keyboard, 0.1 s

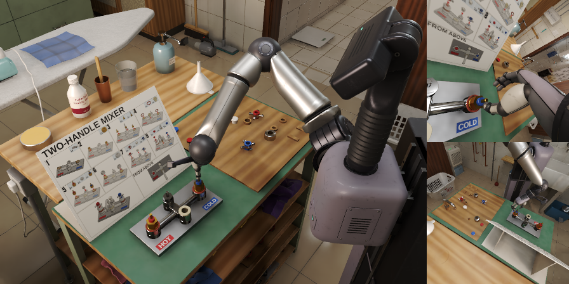R -54 877 847, -1 100 -1, -8 0 100, 38, tips 13 14 104, 20 65 105, 5 65 106, -8 34 55. Base. Camera 1000, -1 67 74, 100 1 0

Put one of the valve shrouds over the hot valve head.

> x1
